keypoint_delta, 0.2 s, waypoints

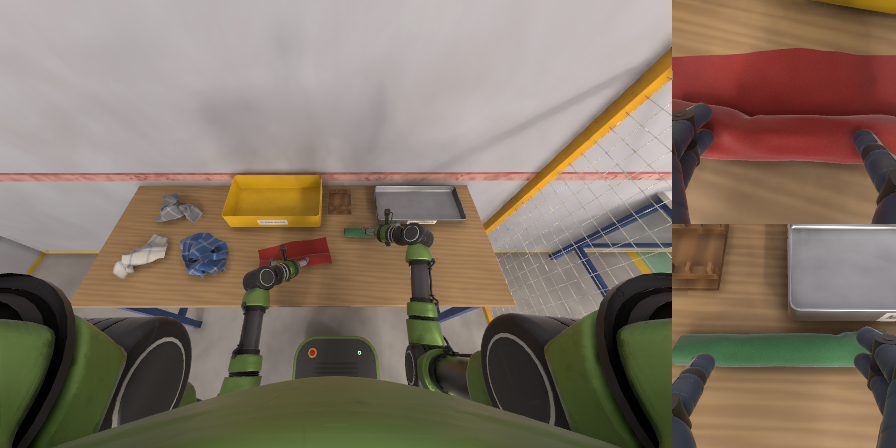R 181 781 469, 1 77 64, 99 -7 7, 118, tips 0 -68 146, 12 67 147, -12 67 147. L -185 840 346, -13 81 57, 99 6 14, 117, tips 0 68 146, 12 -67 147, -12 -67 146. Base. Head 0 58. Camera 881, 0 85 53, 100 0 0

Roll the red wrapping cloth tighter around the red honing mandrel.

R500500500504500500495500500t500500501i500500499m500500500 L500493497496499500504500501t500500500i500501500m500500501
